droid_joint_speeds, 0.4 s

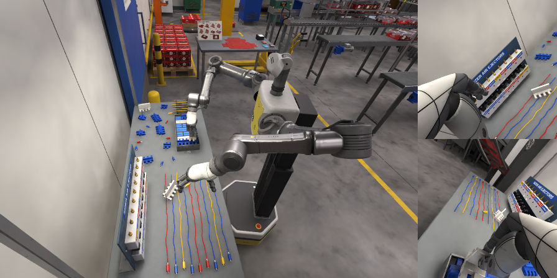R joints 77 59 -91 126 81 -31 -6, 507 -57 144, 2 5 -100, 3 100 5, 0, tips 17 39 134, 19 57 136, 7 49 68, -11 46 60. L joints 49 140 -54 132 114 -36 15, 405 540 403, 0 0 -100, -100 0 0, 104, tips 9 10 133, 25 -112 135, 6 -113 135, -11 -113 131. Torso joints 816. Base. Camera 364 990 1066, 2 -74 -68, -100 -8 5

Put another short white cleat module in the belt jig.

[-0.10, 0.16, 0.22, -0.24, 1.09, -0.38, -1.53, 1.00, 0.002, 0.002, -0.002, 0.000, 0.000, 0.000, 0.000, 0.000, 0.000, 0.000, 0.000, 0.000, 0.00, 0.00, 0.00, 0.00, 0.00, 0.00, 0.00, 0.00, 0.000, 0.000, 0.000, 0.000, 0.000, 0.000, 0.000, 0.000, 0.000, 0.000, 0.000, 0.000, 0.000, 0.000, 0.000, 0.000]
